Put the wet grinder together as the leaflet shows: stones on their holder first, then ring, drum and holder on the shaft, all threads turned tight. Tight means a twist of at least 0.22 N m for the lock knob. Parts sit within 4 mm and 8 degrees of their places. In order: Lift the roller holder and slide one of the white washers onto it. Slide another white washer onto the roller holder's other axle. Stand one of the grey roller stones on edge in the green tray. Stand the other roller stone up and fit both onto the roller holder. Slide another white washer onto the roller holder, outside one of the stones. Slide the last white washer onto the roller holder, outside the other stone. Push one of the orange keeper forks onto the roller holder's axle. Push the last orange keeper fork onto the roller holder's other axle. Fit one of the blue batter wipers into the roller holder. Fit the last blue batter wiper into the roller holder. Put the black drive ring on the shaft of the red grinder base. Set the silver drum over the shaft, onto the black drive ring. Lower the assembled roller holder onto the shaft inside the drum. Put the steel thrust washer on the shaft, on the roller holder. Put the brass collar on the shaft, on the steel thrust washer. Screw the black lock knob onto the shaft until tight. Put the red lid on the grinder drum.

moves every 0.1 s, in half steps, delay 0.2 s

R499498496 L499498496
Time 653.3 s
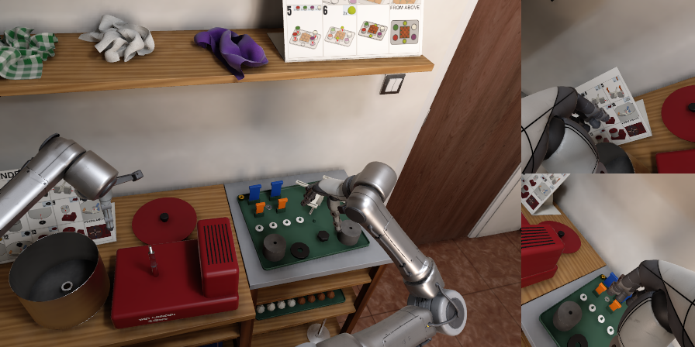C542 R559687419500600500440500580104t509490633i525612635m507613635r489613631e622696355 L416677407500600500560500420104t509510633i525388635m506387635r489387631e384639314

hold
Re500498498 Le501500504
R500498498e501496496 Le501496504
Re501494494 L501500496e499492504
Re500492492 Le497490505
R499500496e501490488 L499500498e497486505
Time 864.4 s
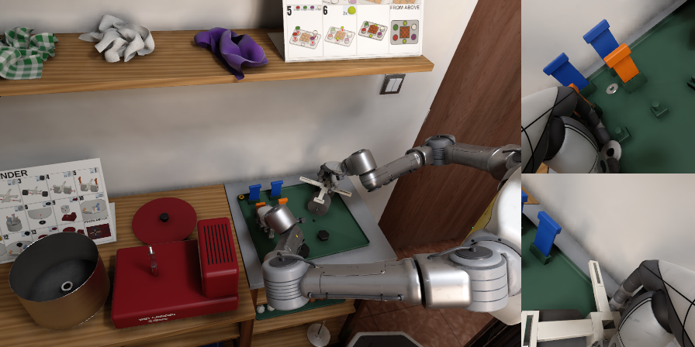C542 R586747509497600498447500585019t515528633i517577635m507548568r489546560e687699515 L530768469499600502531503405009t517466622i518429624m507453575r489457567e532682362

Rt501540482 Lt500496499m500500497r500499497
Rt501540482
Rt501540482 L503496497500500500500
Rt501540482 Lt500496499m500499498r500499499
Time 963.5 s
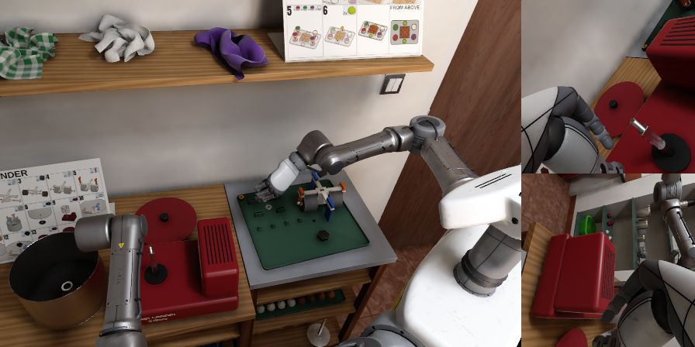C542 R518704453440576527458499409009t516533634i517568635m507547580r489543572e643658478 L429714403491600501484500401009t516467634i516432635m507453581r489457572e463674299

B503506500
B508514500
B514525500
B519535499
B524543499
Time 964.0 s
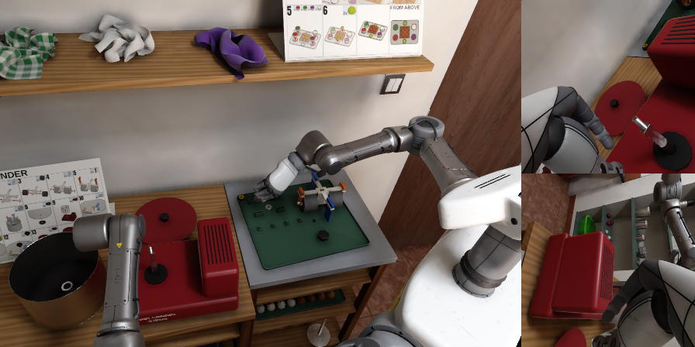C542 R515704452440575527458499409009t516533634i517568635m507547580r489543572e636658476 L426713402491600501484500401009t516467634i516432635m507453581r489457572e457674297

B528550500
B530555500
B532557499
B532557499
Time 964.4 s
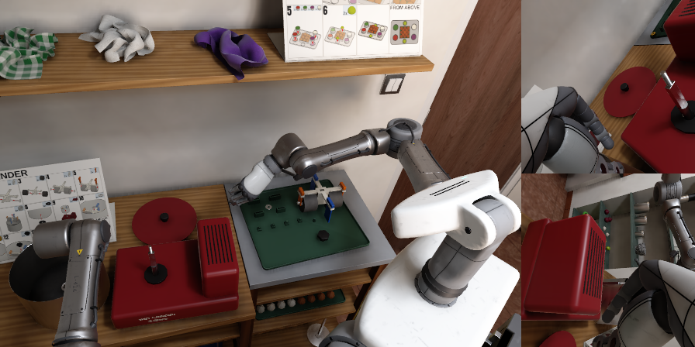C542 R489705445440576527458499409009t516533634i517568635m507547580r489543572e614658469 L400714396491600501484500401009t516467634i516432635m507453581r489457572e434674291

B531557499
B529553499
B526548500
B522540500
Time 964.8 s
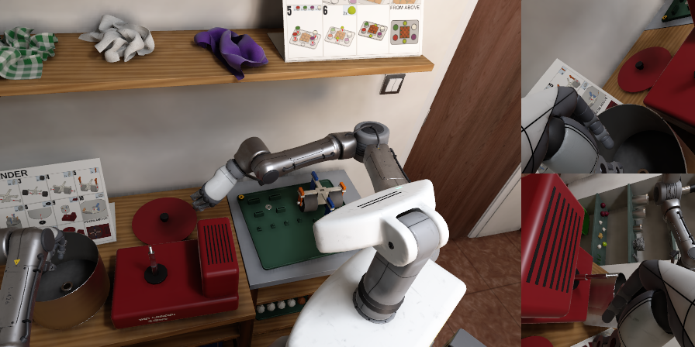C542 R466705439441576527457499410009t516533634i517568635m507547580r489543572e588658462 L376714390491600501483500401009t516467634i516432635m507453581r489457572e407674284

B517531500
B512521499
B506510500
hold
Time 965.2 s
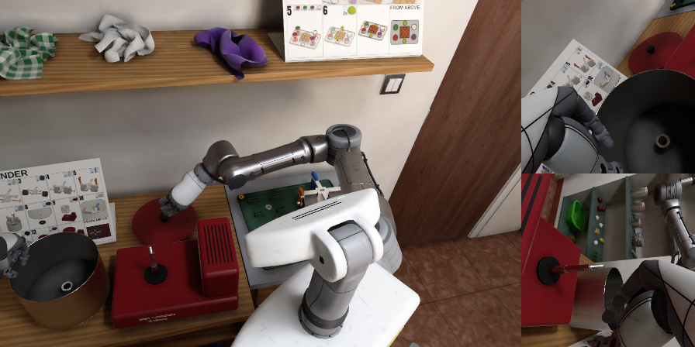C542 R447705434441576527457499410009t516533634i517568635m507547580r489543572e573657458 L358714385492600502483500401009t516467634i516432635m507453581r489457572e392674280

hold
hold
hold
hold
